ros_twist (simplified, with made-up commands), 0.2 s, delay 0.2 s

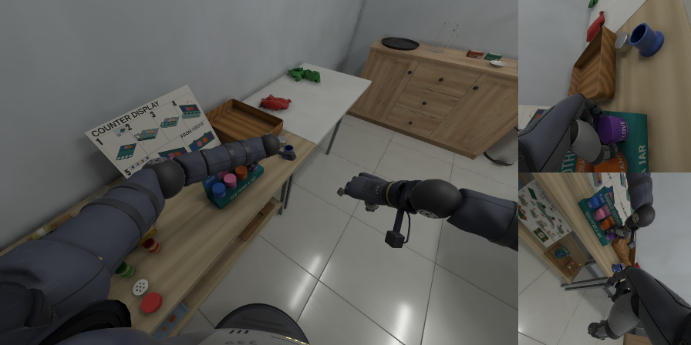R 477 -224 163, 33 -19 -92, 49 87 0, 47, tips 15 4 125, 15 89 126, 6 44 74, -10 40 66, -21 39 59. L 675 127 70, -5 40 -91, -99 -14 0, 30, tips 14 -16 124, 15 -76 125, 6 -45 65, -10 -43 58, -22 -41 53. Base. Camera 127 11 656, 64 10 -76, 15 -99 0

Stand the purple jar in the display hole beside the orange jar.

right_twist: {linear: {x: 0.000, y: 0.000, z: 0.000}, angular: {x: 0.00, y: 0.00, z: 0.00}}
right_gripper: {position: 0.047}
right_thumb: {thumb_x: 0.000, thumb_y: 0.000, thumb_z: 0.000}
right_index: {index_x: 0.000, index_y: 0.000, index_z: 0.000}
right_middle: {middle_x: 0.000, middle_y: 0.000, middle_z: 0.000}
right_ring: {ring_x: 0.000, ring_y: 0.000, ring_z: 0.000}
right_little: {little_x: 0.000, little_y: 0.000, little_z: 0.000}
left_twist: {linear: {x: -0.011, y: -0.006, z: 0.031}, angular: {x: 0.00, y: 0.00, z: 0.00}}
left_gripper: {position: 0.034}
left_thumb: {thumb_x: 0.003, thumb_y: 0.011, thumb_z: 0.000}
left_index: {index_x: 0.000, index_y: -0.015, index_z: 0.000}
left_middle: {middle_x: 0.000, middle_y: 0.003, middle_z: 0.027}
left_ring: {ring_x: 0.000, ring_y: 0.005, ring_z: 0.010}
left_little: {little_x: 0.002, little_y: 0.005, little_z: 0.008}
cmd_vel: {linear: {x: 0.000, y: 0.000}, angular: {z: 0.00}}
